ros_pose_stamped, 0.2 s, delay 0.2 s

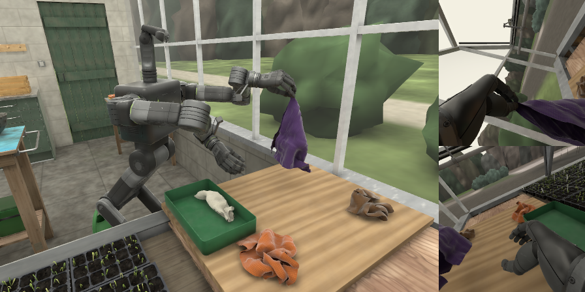R 455 -54 921, 79 26 -55, 31 -95 0, 50, tips 15 14 124, 21 79 125, 4 80 125, -13 79 122, -28 82 109. L 624 51 1191, 71 41 -58, -71 47 -53, 0, tips 14 -41 125, 22 -52 126, 4 -52 125, -13 -47 122, -28 -49 109. Base. Camera 743 -998 1379, -35 86 -36, 93 37 -4
right_pose: {position: {x: 0.4550, y: -0.0544, z: 0.9206}, orientation: {x: -0.870, y: -0.137, z: -0.469, w: 0.073}}
right_gripper: {position: 0.0502}
right_thumb: {thumb_x: 0.0147, thumb_y: 0.0142, thumb_z: 0.1242}
right_index: {index_x: 0.0212, index_y: 0.0793, index_z: 0.1252}
right_middle: {middle_x: 0.0040, middle_y: 0.0796, middle_z: 0.1252}
right_ring: {ring_x: -0.0125, ring_y: 0.0794, ring_z: 0.1218}
right_little: {little_x: -0.0277, little_y: 0.0815, little_z: 0.1095}
left_pose: {position: {x: 0.6239, y: 0.0512, z: 1.1910}, orientation: {x: -0.511, y: 0.726, z: -0.039, w: 0.459}}
left_gripper: {position: 0.0000}
left_thumb: {thumb_x: 0.0143, thumb_y: -0.0409, thumb_z: 0.1248}
left_index: {index_x: 0.0220, index_y: -0.0525, index_z: 0.1260}
left_middle: {middle_x: 0.0045, middle_y: -0.0515, middle_z: 0.1254}
left_ring: {ring_x: -0.0127, ring_y: -0.0471, ring_z: 0.1216}
left_little: {little_x: -0.0279, little_y: -0.0490, little_z: 0.1093}
base: {forward: 0.0000, left: 0.0000, turn_left: 0.000}

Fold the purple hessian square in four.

right_gripper: {position: 0.0501}
right_ring: {ring_x: -0.0125, ring_y: 0.0795, ring_z: 0.1218}
right_little: {little_x: -0.0268, little_y: 0.0809, little_z: 0.1093}
left_pose: {position: {x: 0.6238, y: 0.0512, z: 1.1911}, orientation: {x: -0.511, y: 0.726, z: -0.039, w: 0.459}}
left_gripper: {position: 0.0001}
left_thumb: {thumb_x: 0.0159, thumb_y: -0.0526, thumb_z: 0.1208}
left_index: {index_x: 0.0207, index_y: -0.0443, index_z: 0.1229}
left_middle: {middle_x: 0.0047, middle_y: -0.0480, middle_z: 0.1238}
left_ring: {ring_x: -0.0120, ring_y: -0.0465, ring_z: 0.1217}
left_little: {little_x: -0.0276, little_y: -0.0494, little_z: 0.1092}
base: {forward: -0.0001, left: -0.0001, turn_left: 0.001}
